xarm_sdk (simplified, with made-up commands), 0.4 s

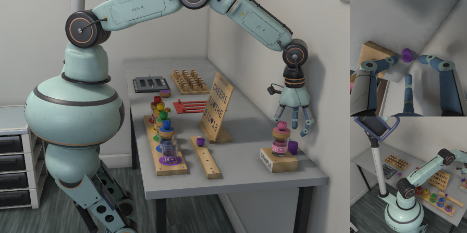R 612 -257 85, 10 0 -99, 99 0 10, 51, tips 0 -34 147, 30 17 146, -29 17 147. Base. Camera 37 -1360 594, 16 92 -37, 99 -17 1
arm.set_servo_cartesian([612.1, -257.4, 84.7, 174.2, 0.2, 89.8])
arm.set_gripper_position(307)
arm.move_thumb(0.0, -33.7, 146.5)
arm.move_index(29.6, 16.7, 146.4)
arm.move_middle(-28.9, 16.7, 146.6)
base.move(0.0, 0.0, 0.0)

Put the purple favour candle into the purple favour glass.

arm.set_servo_cartesian([612.9, -257.7, 76.3, 173.7, -0.1, 90.0])
arm.set_gripper_position(308)
arm.move_thumb(0.0, -34.0, 146.6)
arm.move_index(29.0, 17.4, 146.8)
arm.move_middle(-29.2, 16.7, 146.7)
base.move(-0.1, -0.1, 0.0)
